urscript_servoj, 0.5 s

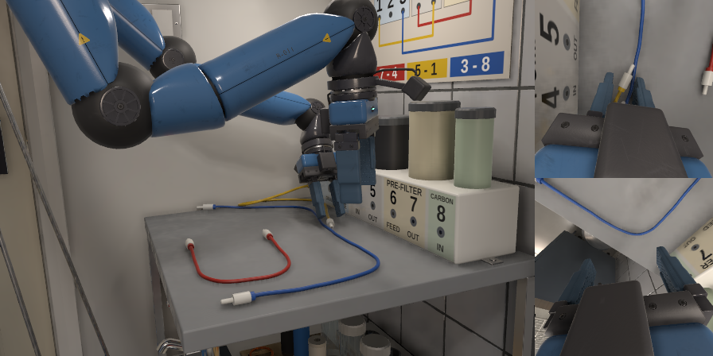R joints -2 15 99 0 -110 -136, 531 -200 142, 6 0 -100, 67 74 4, 94. L joints -5 38 36 30 -76 -99, 617 62 31, -5 -49 -87, -100 9 0, 32. Torso joints 747. Camera 199 -763 277, 32 93 -18, 94 -33 -4
servoj([-0.0340, 0.2663, 1.7199, -0.0003, -1.9232, -2.3663]) # right
rq_move(0) # right
servoj([-0.0814, 0.6700, 0.6198, 0.5312, -1.3339, -1.7196]) # left
rq_move(168) # left
set_torso([0.747])

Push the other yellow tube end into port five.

servoj([-0.0341, 0.2733, 1.7059, -0.0002, -1.9193, -2.3661]) # right
servoj([-0.0814, 0.7529, 0.4040, 0.5471, -1.2177, -1.7925]) # left
rq_move(254) # left
